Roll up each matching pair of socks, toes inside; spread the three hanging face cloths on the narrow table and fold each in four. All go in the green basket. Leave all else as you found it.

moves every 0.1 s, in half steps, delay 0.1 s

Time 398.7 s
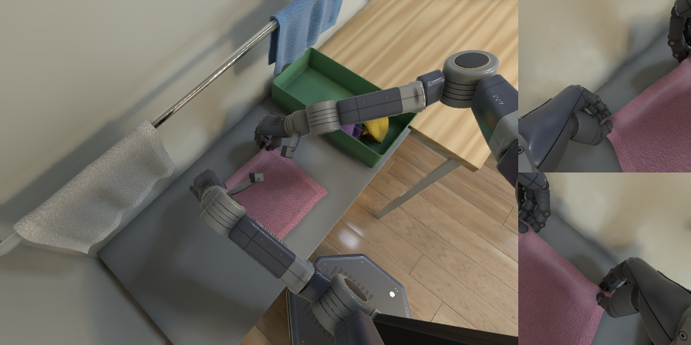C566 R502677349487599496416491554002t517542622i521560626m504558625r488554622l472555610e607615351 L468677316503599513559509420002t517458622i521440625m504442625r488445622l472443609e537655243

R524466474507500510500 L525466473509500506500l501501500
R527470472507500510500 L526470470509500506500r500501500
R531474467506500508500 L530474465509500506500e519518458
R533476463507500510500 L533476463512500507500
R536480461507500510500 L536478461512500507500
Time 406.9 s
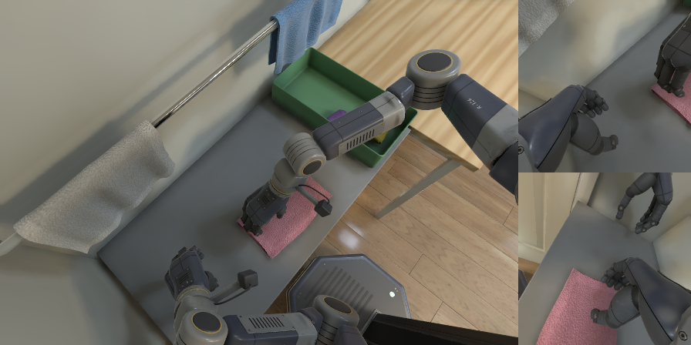C566 R498676290509600496420505441050t515514624i521579626m504579625r488579622l473582610e580613347 L464660263508599506560500420046t515483624i521423625m504421625r488421622l473419610e530659236

R476528475500470500500e459522475 L493498493t500501500i500501500m500501500
R487524485501478502500 Lt500501500m500501500l500501500
R497522495501486502500 L499498498i500499500
R502522499
R503520501
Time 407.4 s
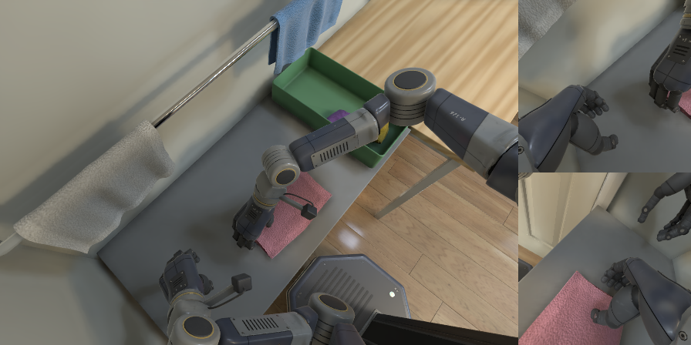C566 R495683287510600498432505427050t515514624i521579626m504579625r488579622l473582610e574618342 L462660262508599506560500420045t515483624i521423625m504423625r488422622l472420609e529659237

R503516501
R502514499
R500510500
R502506499
R502504499
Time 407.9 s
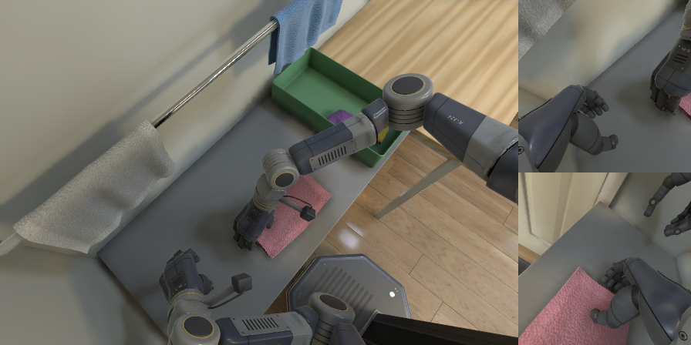C566 R495687287509600498432505427050t515514624i521579626m504579625r488579622l473582610e574620342 L462660262508599506560500420045t515483624i521423625m504423625r488422622l472421609e529659237

Rt500501500
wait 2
R504502502t500503500i500499500m500499500r500494500l500494499
R508502504498500501500t500507499i500496499m500498499
R508504504t500513498i500493499m500496499r500495500l500495500
R508502504t501517497i500490499m500495499r500497500l500497500
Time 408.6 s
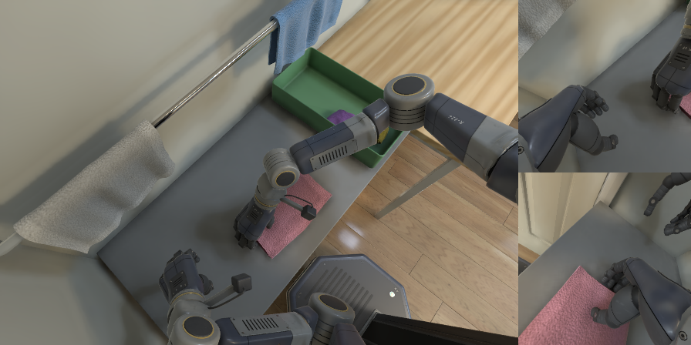C566 R496687288509600497431504427039t516521623i521574625m504576624r488574622l473576609e576621342 L462660262508599506560500420045t515483624i521423625m504423625r488422622l472421609e529659236

R508502504t501516497i500492499m500495499r500497500l500497500
R507502503t500512498i500493499m500494500r500496500l500496500
R506502501t500508499i500494499m500494500r500495500l500495500
R507502503498500501500t500506499m500495500r500495500l500495500
R507502503t500506499i500495500m500496500r500495500l500495500
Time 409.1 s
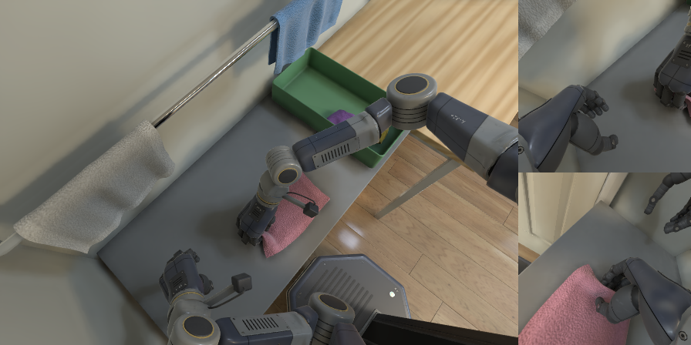C566 R497687289509600497432504427016t516535621i521566624m504568624r488568622l473570609e577621343 L462660262508599506560500420045t515483624i521423625m504423625r488422622l472421609e529659237

R506502501t500506499i500495500m500496500r500496500l500496500
R506502501i500495499r500497500l500497500
R505502504t501506499i500494499m500496500r500496500l500497500 L502500499
Rm500496499l500497500
R504502502t501506498i500494499m500496499r500497500l500497500e501496502
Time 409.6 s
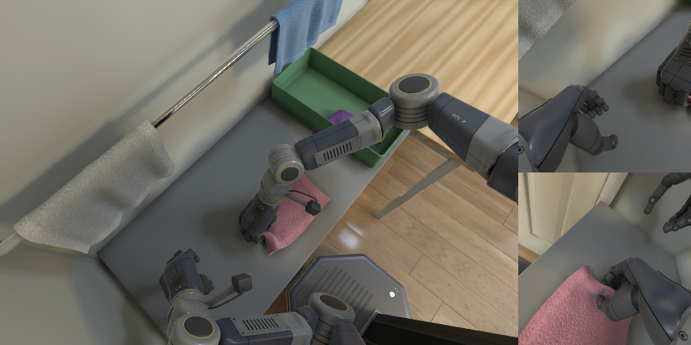C566 R497687290508600496432503427009t516539621i521563624m504563624r488562622l473564609e579622343 L462660262508599506560500420045t515483624i521423625m504423625r488422622l472421609e529659236

Rt501507498i499493498m500496499r500497500l500497500e502496503
R504502502498500501500
hold
Ri500493498m500497499r500498500l500499500
Rt501507498i500492498
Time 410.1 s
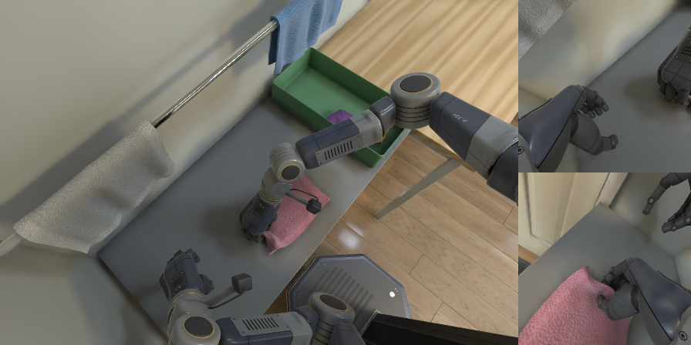C566 R498687290508600495431502427008t516539622i521562625m504561624r487559622l472560609e579621343 L462660262508599506560500420045t515483624i521423625m504423625r488422622l472421609e529659237

hold
Rl500499500
Ri500492498m500497499r500498499
R504500499t501508497
Rl500499500
hold
Rm500497500
hold
Ri500492498m500497499r500498500
R503500501t501509497m500497499l500499500
R503496501i499491498
R504490502499502503500m500497499
R507484503496504505500t501510497r500498500
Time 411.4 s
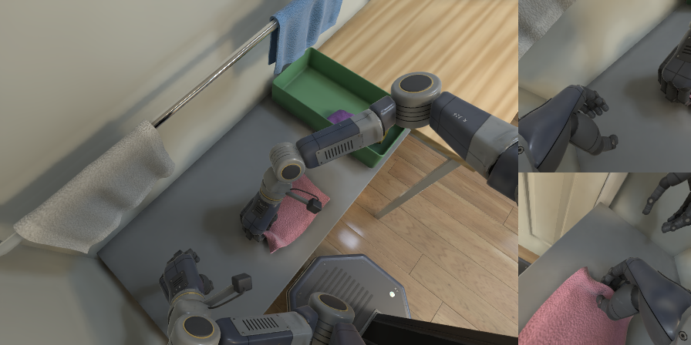C566 R498686290508600495431502427007t516539622i521561625m504560625r487558622l472559609e580621344 L462660262508599506560500420045t515483624i521423625m504423625r488422622l472421609e529659237

R508478504495504506500m500496499l500499500
R510472508495504506500t501511497i500491497
R515466511493502507500r500498499l500499500
R520462515493500507500t501511496l500499500e537494511
R524464520493500507500t501511496i500490497m500496499l500499500e541496511
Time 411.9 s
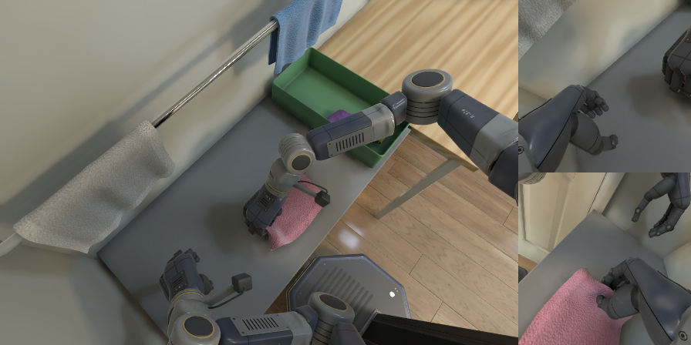C566 R501678293501599489429493430005t516539623i521561625m504559625r487556622l472557609e589621347 L462660262508599506560500420045t515483624i521423625m504423625r488422622l472421609e529659236

R526470524491500508500r500498500e546506507
R529474524490500510500t501511496l500499500
R534476528490500510500t501512496
R536484531491500508500i499490497m500496498
R537492533491500508500
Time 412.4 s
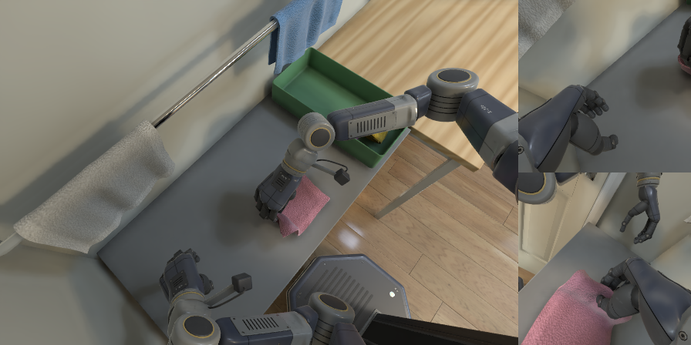C566 R508671300493598481430481431005t516539623i521560626m504558625r487555622l472556609e604625347 L462660262508599506560500420045t515483624i521423625m504423625r488422622l472421609e529659237

R537500533491500508500l500499500e554522487
R537508533490500510500i499489496r500498500e551524482
R536514531490500510500m500496498e547526477
R534518528491500508500
R530520526493500507500t501512496
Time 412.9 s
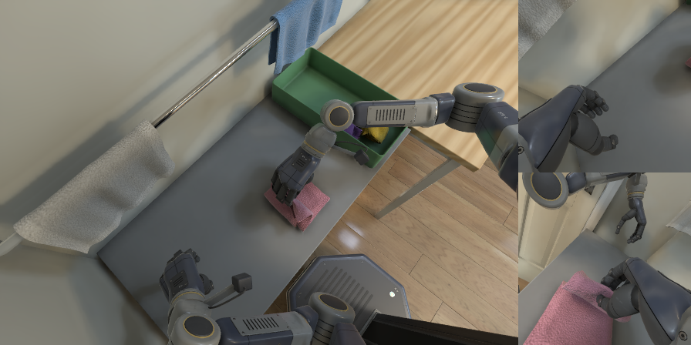C566 R517673309484594472432468433004t515540623i520560626m504558625r487554622l472555609e619632342 L462660262508599506560500420045t515483624i521423625m504423625r488422622l472421609e529659236

R525520522496498505500
R521522520498500504500
R517524515497500502500
R514522510
R509516506
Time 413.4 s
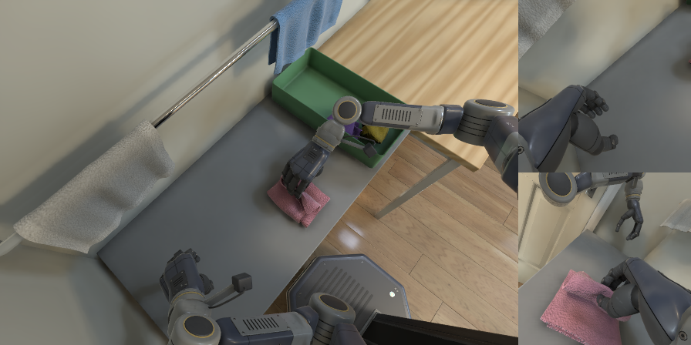C566 R523679315480592468434463435004t515540623i520560626m504558625r487553622l472555609e623637337 L462660262508599506560500420045t515483624i521423625m504423625r488422622l472421609e529659236

R507512503
R504510502
hold
hold
R501500497
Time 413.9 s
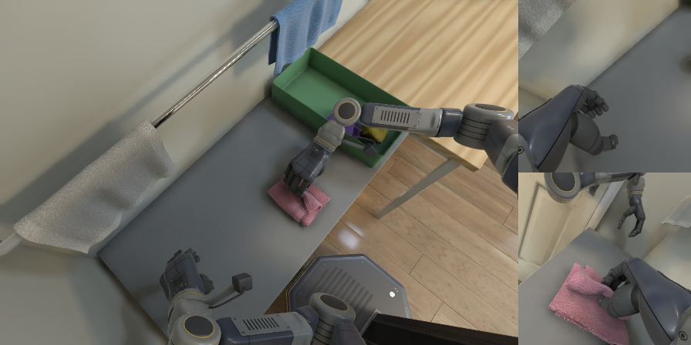C566 R524682316480592468434463434004t515540623i520560626m504558625r487553622l472555609e624638337 L462660262508599506560500420045t515483624i521423625m504423625r488422622l472421609e529659236

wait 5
R502500499
hold
hold
Rm501496499
hold
hold
R500500500
R503500501502500499500t501508497i500491498m500497499r500501499l500501500
R503500501t500499500i500497499m500501500r500505500l500505500
R504500502502500499500t500494501i500500499m500504500r500508500l500507500e500490507
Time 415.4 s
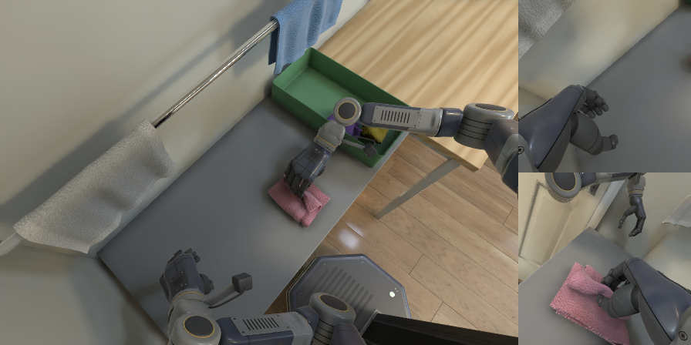C566 R525682317481593468434464434005t515539623i521560626m504557625r487555622l472556609e624637337 L462660262508599506560500420045t515483624i521423625m504423625r488422622l472421609e529659236

R504498502503500498500t500492501i500502499m500505500r500508500l500507500e501490509
R504498502503500498500t500491501i500505500m500507500r500507500l500507500e502494506
R504498502503500498500t500493500i501505500m500506500l500505500
R506498501503500498500t500494500i501508500m500506500r500505500l500506500
R504498499502500496500t500497500i500504500m500503500
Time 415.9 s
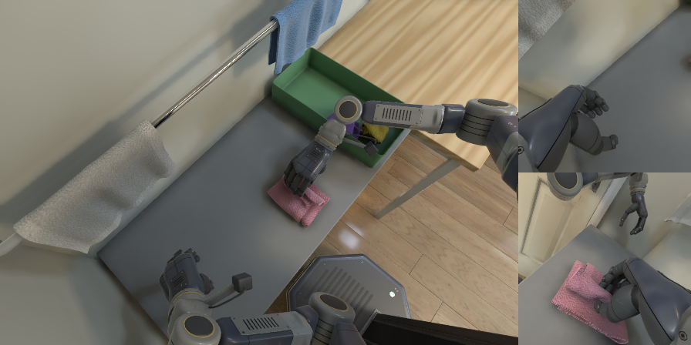C566 R526682318482594471433467433023t515528624i521566625m504566625r487565622l472567609e625635338 L462660262508599506560500420045t515483624i521423625m504423625r488422622l472421609e529659237

R503496501504500495500t500496500i500505500m500505500r500506500l500506500
R503496501505500497500t500496500r500505500l500505500
R503496501503500498500t500494500i500504500m500506500r500506500l500506500
R503494501502500496500
R503494501504500495500t500494500i500505500m500506500r501506500l500506500
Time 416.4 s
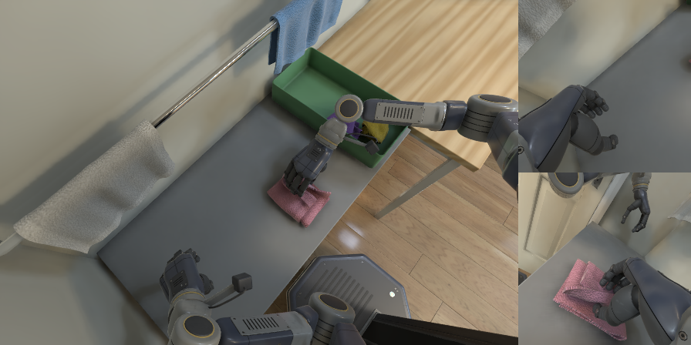C566 R527681319486595474432471432036t515521624i521572625m504573625r487573622l472575609e624633340 L462660262508599506560500420045t515483624i521423625m504423625r488422622l472421609e529659237

R502492499505500497500t500496500m500503500r501504500l500504500
R501486497507500493500t500494500i500506500m500506500r500506500l500506500
R501478497511500488500t500496500i500504500m500503500r500503500l500503500
R499470496513500487500t500494500i500506500m500506500r500506500l500506500
R495464493515500487500t500497500i500503500m500503500r500503500l500503500e478448532
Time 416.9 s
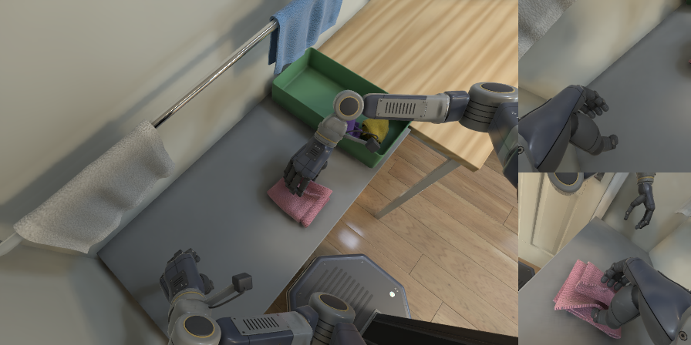C566 R527677319494598482430483430050t515514624i521580625m504580625r488580622l472582609e622626345 L462660262508599506560500420045t515483624i521423625m504423625r488422622l472421609e529659236

R492462488516500484500t500496500i500504500m500504500r500504500l500504500
R490466485518500483500
R482470481516500484500
R480476477513500487500
R482482481510500490500
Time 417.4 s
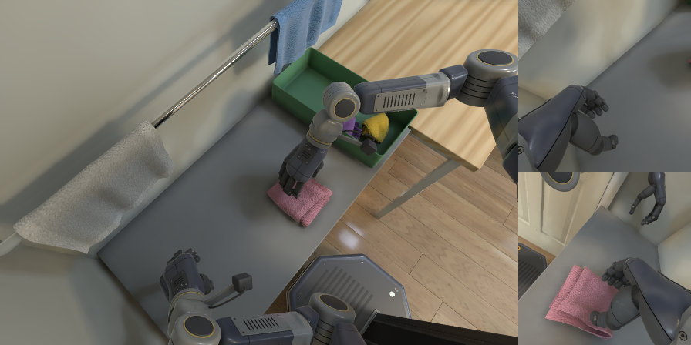C566 R524668315509600497429504429058t515510624i521583625m504583625r488584622l472586609e611612352 L462660262508599506560500420045t515483624i521423625m504423625r488422622l472421609e529659236

R487486485507500493500
R494492492
hold
hold
hold
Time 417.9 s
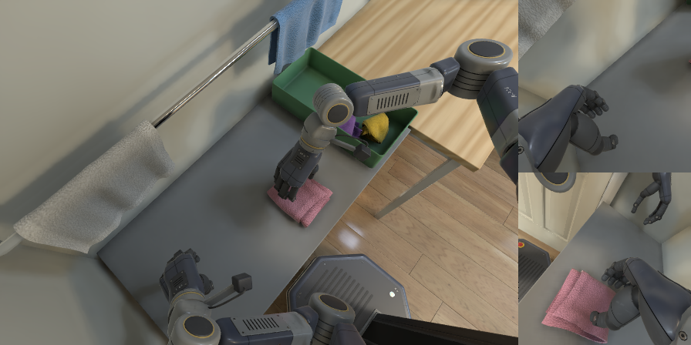C566 R522667314512599500429509430058t515510624i521583625m504583625r488584622l472586609e607610353 L462660262508599506560500420045t515483624i521423625m504423625r488422622l472421609e529659236

hold
R495504493502500499500i500499500m500499500l501499500
R489512488503500498500t500502500m500500501r500499500l501498500
R482518481503500498500t500501500m500499500
R477522477505500497500r500497500l500498500e460498498
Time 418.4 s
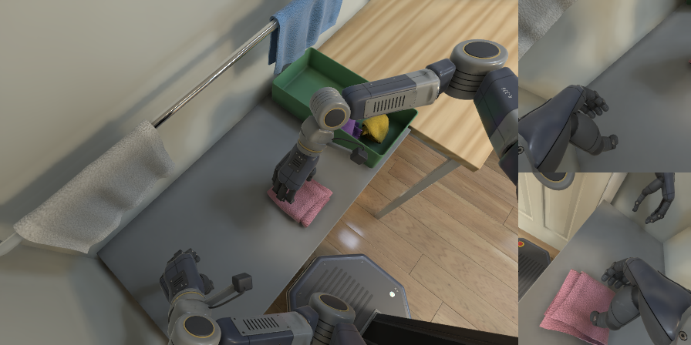C566 R519669312513599502430511430057t515511624i521583625m504583626r488583622l473584609e603610353 L462660262508599506560500420045t515483624i521423625m504423625r488422622l472421609e529659236

R474526476507500495500t501505500i500497500m500498500e454498497
R473530478507500495500t500503500m500497500r500497500l500498500e451500495
R478530479507500495500t500505500m500499500e454502493
R484526484508500494500t500501500i500498500m500497500r500498500l500498500
R491526487507500495500t500504500i500497500m500499500
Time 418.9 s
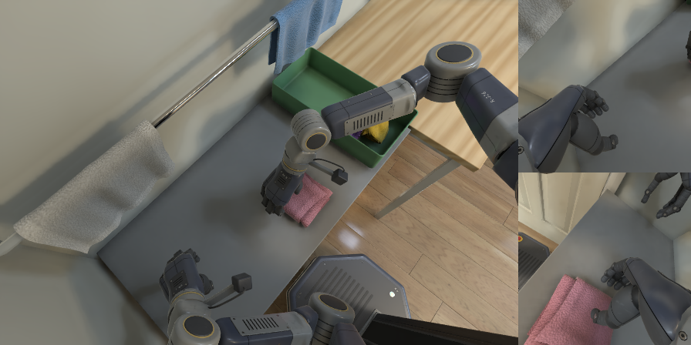C566 R513678306519598509431520431049t515516624i521579625m504580625r488580622l473582609e590610351 L462660262508599506560500420045t515483624i521423625m504423625r488422622l472421609e529659236

R495526493505500497500t500501500m500497500r500498500l500498500
R499526498505500497500t500503500m500499500
R501524497505500497500t500508499i500496500m500497500r500498500l500498500
R501520497503500498500t500501500i500499500m500499500r500498500
R501516497503500498500t500506500i500496500m500497500r500497500l500497500
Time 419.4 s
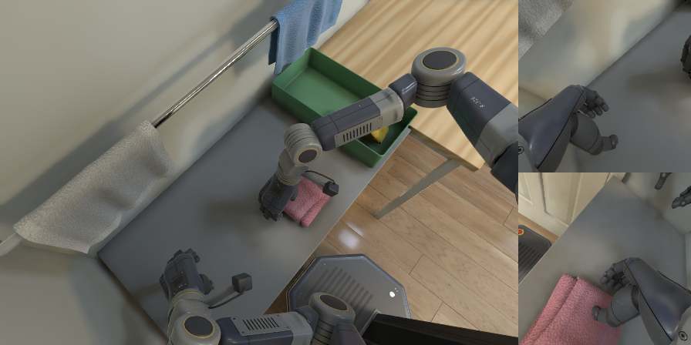C566 R512684306522597512431524432039t515522624i521575625m504577625r488577622l473579609e586612349 L462660262508599506560500420045t515483624i521423625m504423625r488422622l472421609e529659236

R502508499505500497500t500499500i500499500m500499500r500495500l500495500
R503502501t500505500i500497500m500498500r500494500l500494500
R503500501503500498500t500499500i500498500m500497500r500497500l500498500
R504500502502500496500t500502500m500499500r500497500l500497500
R504500502502500496500t500508498i500496499m500498499r500497500l500497500
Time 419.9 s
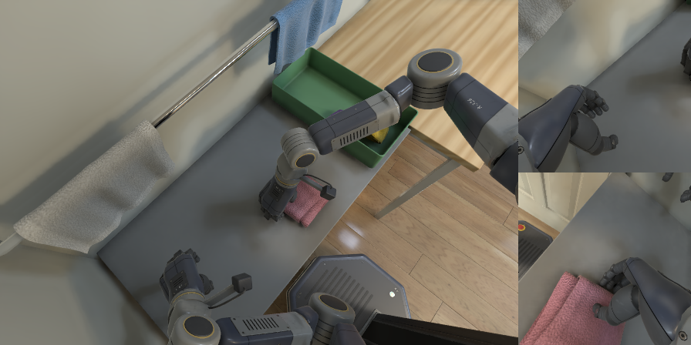C566 R513686306525596515432529433035t515523624i521572625m504574625r488571622l473574609e584611349 L462660262508599506560500420045t515483624i521423625m504423625r488422622l472421609e529659236

R504500502505500497500t500503500i500496500m500495500l500496500
R506500501507500495500i500496500
R506500501507500493500t500501501r500497500l500497500
R504500502507500493500i500497500m500495500
R503498501507500493500t500504500m500499500r500496500l500496500e478484496
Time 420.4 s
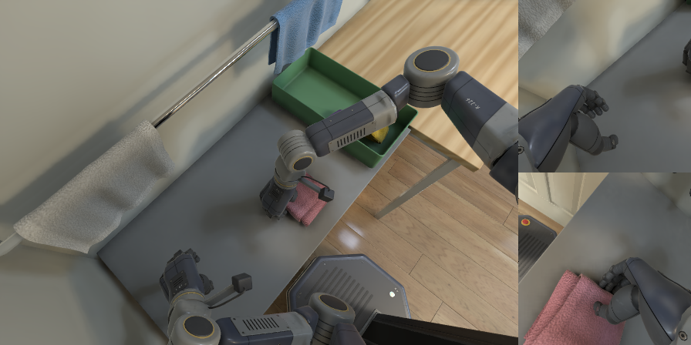C566 R514686308531593521434537435024t515528624i521567625m504567625r488567622l473568609e581609349 L462660262508599506560500420045t515483624i521423625m504423625r488422622l472421609e529659236

R503498501509500492500t501511497i500494499m500497499r500496500l500496500
R503500501509500492500t501516495i499491498m500496499r500496500l500496500
R503500501505500494500m500495499r500497500l500497500
R503500501504500495500r500497500l500498500
R504500499t501507498i500495499m500497499l500498500
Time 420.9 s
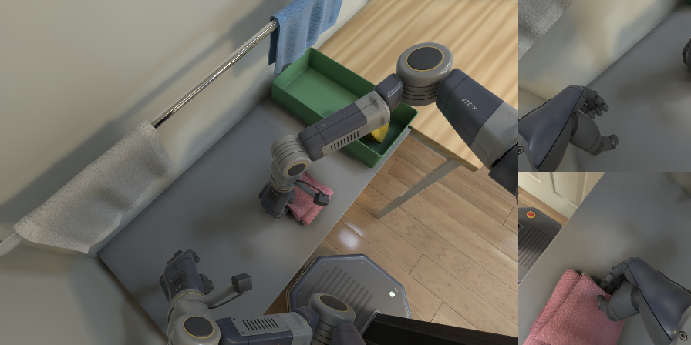C566 R515686308537589526436545437008t516539621i520561624m504563624r488562622l473564609e576606347 L462660262508599506560500420045t515483624i521423625m504423625r488422622l472421609e529659236

R504500499503500498500r500498500l500498500
R503500501503500498500t501508498
R503500501503500498500i500494499m500498500r500498500l500498500
Ri500494498
R503498501502498499500t501509497i500493498m500497500r500498500
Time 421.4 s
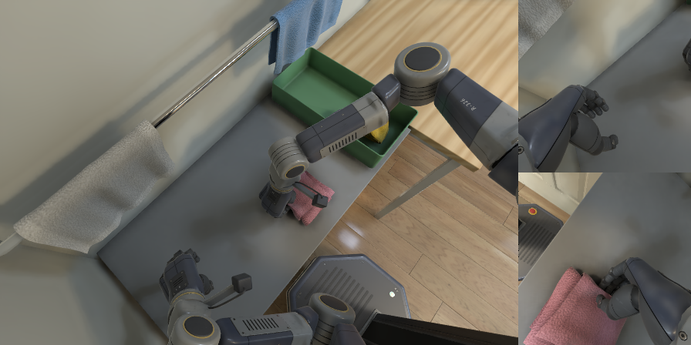C566 R515686308538588529437547438007t516539622i521560625m504562624r488559622l472561609e575606347 L462660262508599506560500420045t515483624i521423625m504423625r488422622l472421609e529659236

Rl500499500
R502500499502500499500m500497499r500498500l500499500
Ri500493498
Rt500510497l500499500
hold
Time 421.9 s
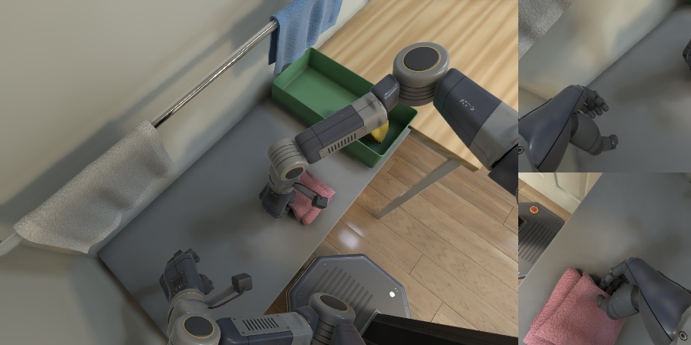C566 R515685309539587530438549438006t516539623i521560625m504560624r488557621l472558609e575606347 L462660262508599506560500420045t515483624i521423625m504423625r488422622l472421609e529659236

Ri499492498l500499500
Rm500497499r500499499l500499500
hold
Rt501511496m500496499r500498500l500499500
R503500501
Ri500491497
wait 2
R502496499498500501500
R502494499
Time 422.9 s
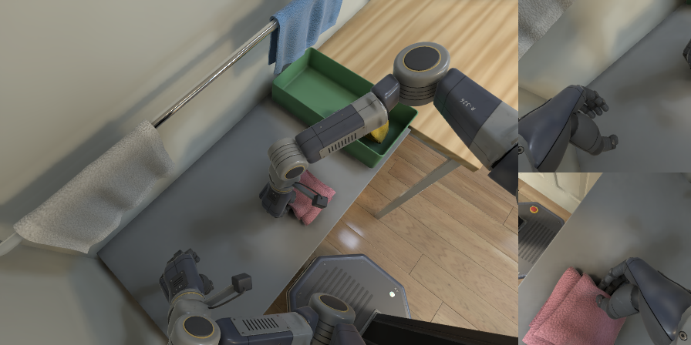C566 R515685309539587529438548438005t516539623i521560625m504560625r488556622l472558609e575606347 L462660262508599506560500420045t515483624i521423625m504423625r488422622l472421609e529659236

R503490501497500502500
R506486501496500505500
R506482501496500505500l500499500
R505478504495500506500
R507472507491502508500
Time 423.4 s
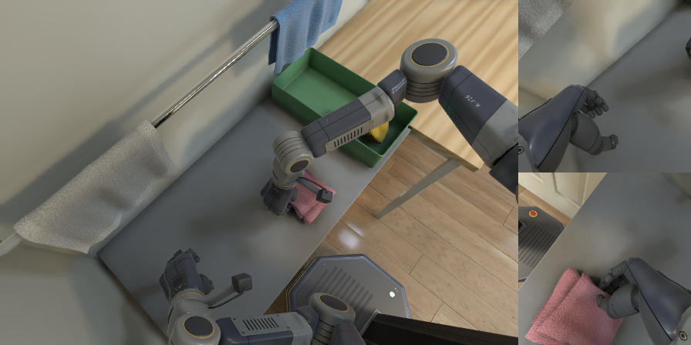C566 R516681310534591525435542436005t516540623i521560625m504560625r488556622l472557609e579605349 L462660262508599506560500420045t515483624i521423625m504423625r488422622l472421609e529659236

R508468509490504510500e539494515
R512466511491506511500e545488516
R515464514489506512500
R517462518489504512500
R518462519489504512500
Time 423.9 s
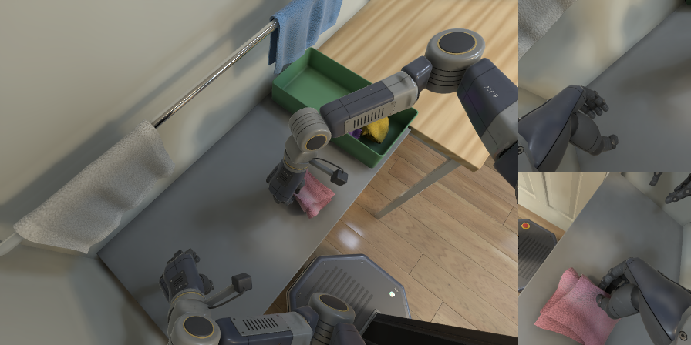C566 R519672313526596515429529436005t516540622i521560625m504560625r488556622l472557609e593603353 L462660262508599506560500420045t515483624i521423625m504423625r488422622l472421609e529659236

R517462522489508512500
R517462522489510512500m500496499
R517462522490512514500
R514464524491516516500e558498499
R514464524491518516500t501511496e561498497
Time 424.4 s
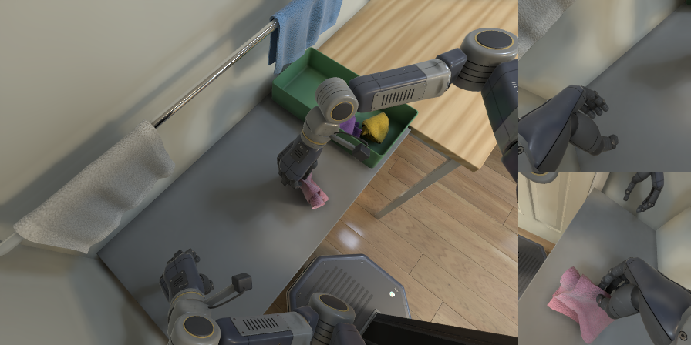C566 R523661320512599502419511443005t516540622i521560625m504560625r488556622l472557609e610604354 L462660262508599506560500420045t515483624i521423625m504423625r488422622l472421609e529659236

R514464527491518516500
R512468525493516515500
R511472524493514512500
R510480518494510509500
R507486510496506505500r500499500
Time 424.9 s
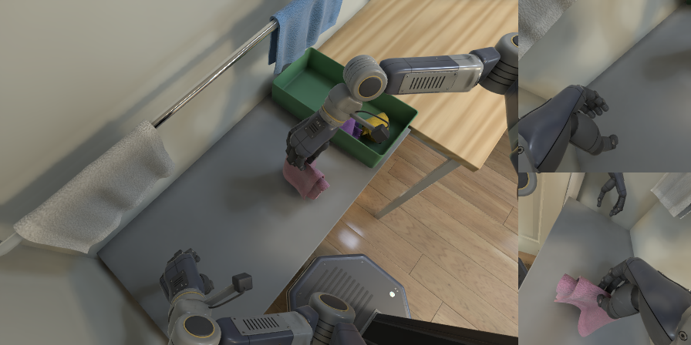C566 R525654326500600494411497454004t515540622i521560625m504560625r488556622l472557609e623607352 L463660262508599506560500420045t515483624i521423625m504423625r488422622l472421609e529659236

R502492503499504503500
hold
hold
hold
hold
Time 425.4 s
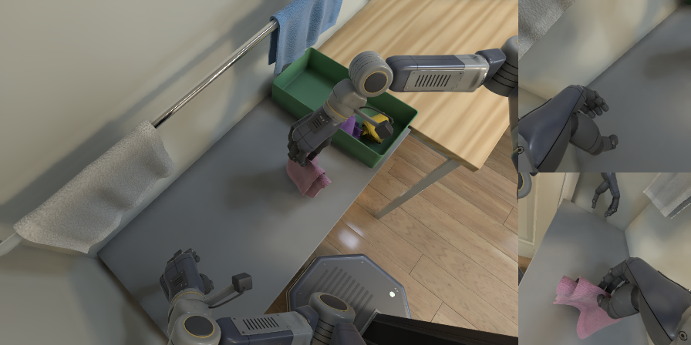C566 R525653327499600494411497455004t515540622i521560625m504560625r488555622l472557609e625607351 L462660262508599506560500420045t515483624i521423625m504423625r488422622l472421609e529659236

hold
hold
R501498497
hold
hold
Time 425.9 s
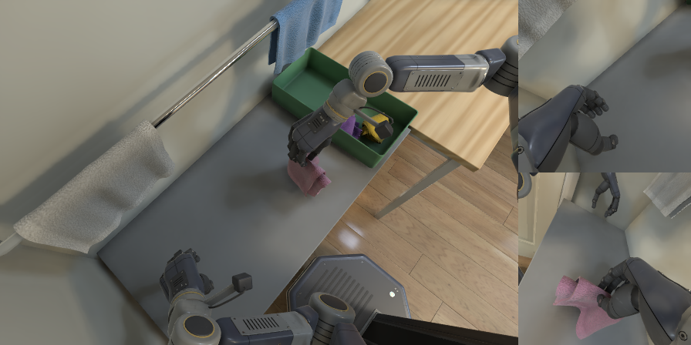C566 R525653327499600494411497455004t515540622i521560625m504560625r488555622l472557609e624607351 L462660262508599506560500420045t515483624i521423625m504423625r488422622l472421609e529659236

hold
hold
hold
hold
hold
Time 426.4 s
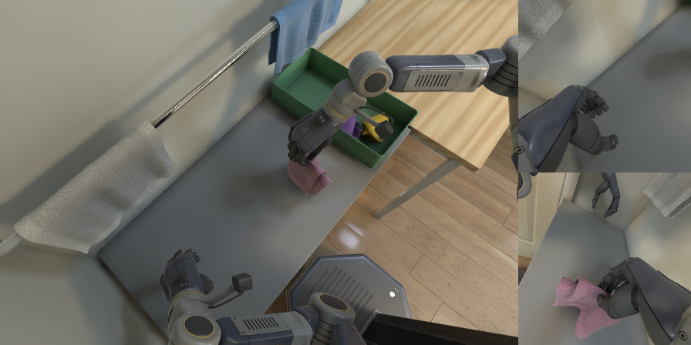C566 R525653327499600494411497455004t515540622i521560625m504560625r488555622l472557609e624607351 L462660262508599506560500420045t515483624i521423625m504423625r488422622l472421609e529659236

hold
hold
hold
hold
hold
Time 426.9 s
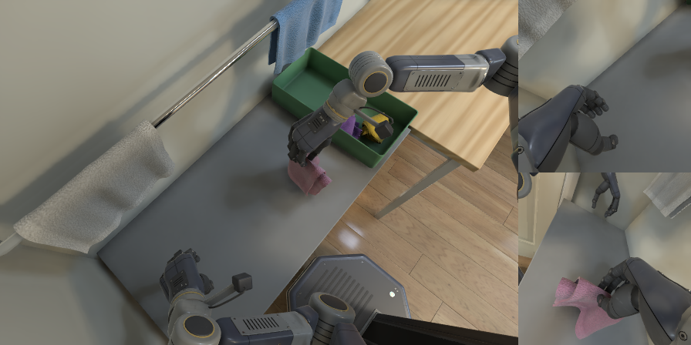C566 R525653327499600494411497455004t515540622i521560625m504560625r488555622l472557609e624607351 L462660262508599506560500420045t515483624i521423625m504423625r488422622l472421609e529659236

hold
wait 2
R502492503498504501500
R507484510498510501500
R511474517501514502500
R514466524501520502500
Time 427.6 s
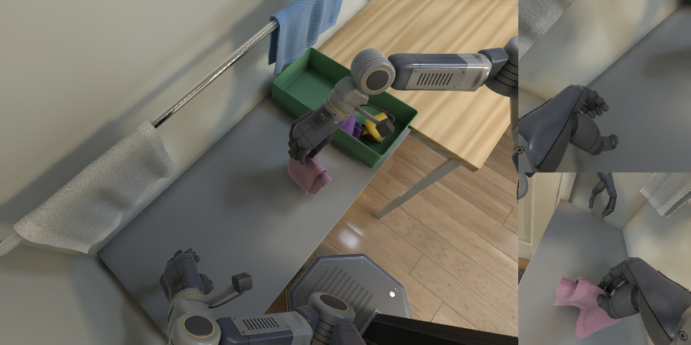C566 R526650329498600494408496461004t515541622i521560625m504560625r488555622l472557609e627605351 L462660262508599506560500420045t515483624i521423625m504423625r488422622l472421609e529659236

R516462530498524501500e528474495
R519460535499526503500
R522462539499528503500
R522468539499528503500
R523476540499526503500
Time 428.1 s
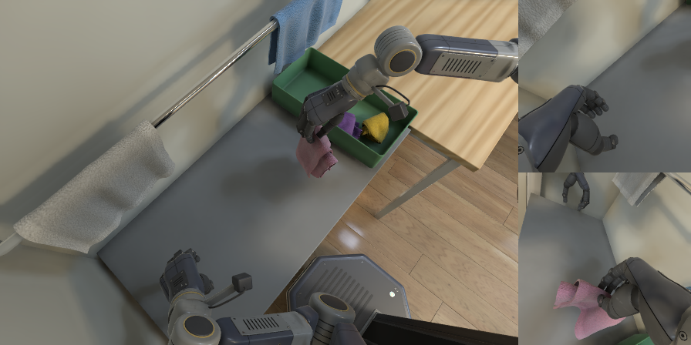C566 R531641339495600494402494483004t514541622i521560625m504560625r488555622l472557609e637600348 L463660262508599506560500420045t515483624i521423625m504423625r488422622l472421609e529659236

R522482543501526502500e528484488
R523486545501528502500e525482488
R526490545501528502500e529488485
R527492547501528502500e524490486
R527492547501528502500i499491497e524490486
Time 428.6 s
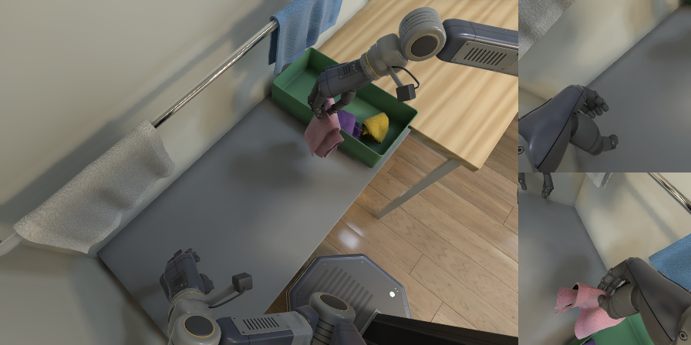C566 R538637353491600496401492511004t513541622i521560625m504560625r488555622l472557609e645596344 L463660262508599506560500420045t515483624i521423625m504423625r488422622l472421609e529659237

R528494548501528502500
R529494550501528502500i499491497m500495498
R528494548501528502500
R528496548501528502500e518494488
R527498547501526502500l500499500e515488490
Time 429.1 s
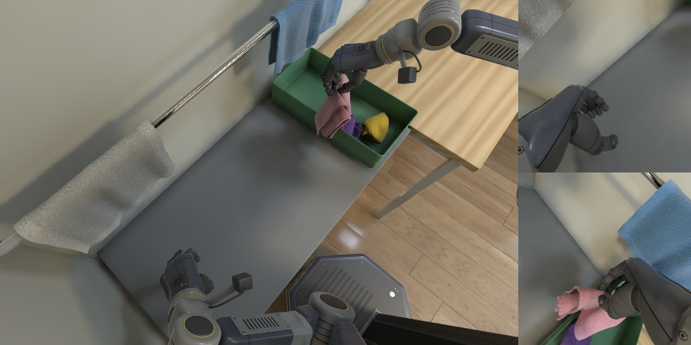C566 R545636366489599499407490535004t512540622i521559625m504560625r488555622l472557609e651595340 L463660262508599506560500420045t515483624i521423625m504423625r488422622l472421609e529659236

R527498547501526502500i499491497
R528500548501524502500t504511496
R529502550502522503500
R528504548502522503500r500499499
R526506548503522501500e503496498
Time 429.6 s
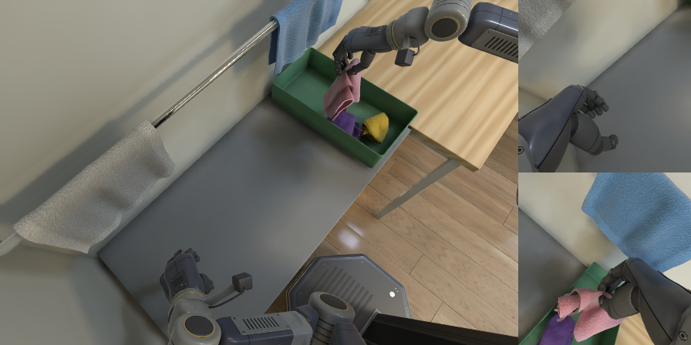C566 R552636381487599503418488556004t511540622i521559625m504560625r488555622l472556609e654595338 L463660262508599506560500420045t515483624i521423625m504423625r488422622l472421609e529659237

R514508539503520501500e493496505
R502510528501516502500e493498507
R493518522500510500500 Le499500506
R489526520498506497500
R484534516498502497500
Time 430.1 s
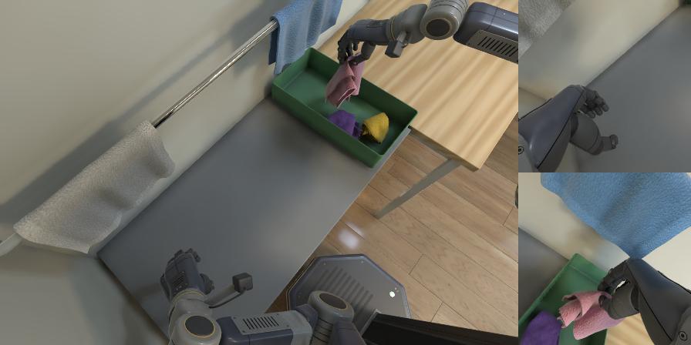C566 R554640391487599505427487567004t511540622i521558625m504560625r488555621l472556609e651594340 L462660262508599506560500420045t515483624i521423625m504423625r488422622l472421609e529658237

R484542516498502497500
R485538513497502495500
R485536513494500492500
R485534513492500491500
R485534510490502490500
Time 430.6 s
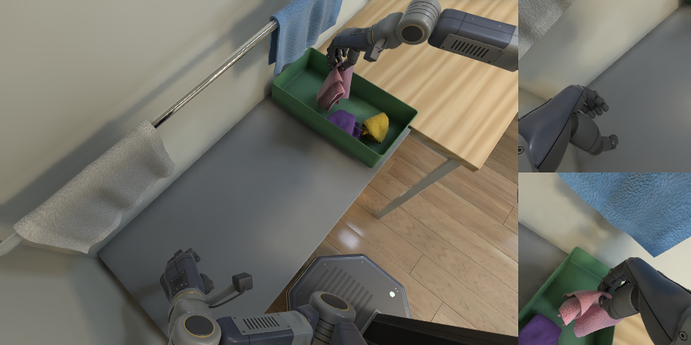C566 R550651396493600500427495568004t511540622i521558625m504560625r488555621l472556609e643599345 L463660262508599506560500420045t515483624i521423625m504423625r488422622l472421609e529659237

R487534509489500488500
R487532509489500488500t506512496
R490528510490500490500
R488526508492500491500
R488524508492500491500r500499500
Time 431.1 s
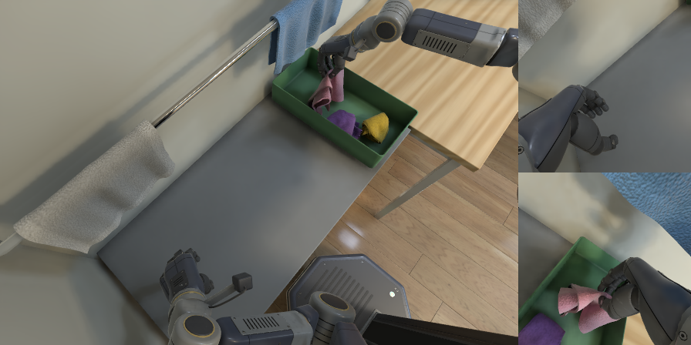C566 R546661399503599490427509568004t511540622i521558625m504559625r488554621l472556609e632601350 L462660262508599506560500420045t515483624i521423625m504423625r488422622l472421609e529659237

R488524508493500493500e463498513
R488522511497500495500e466502511
R486522512499502496500
R486522512498502497500
R486520512
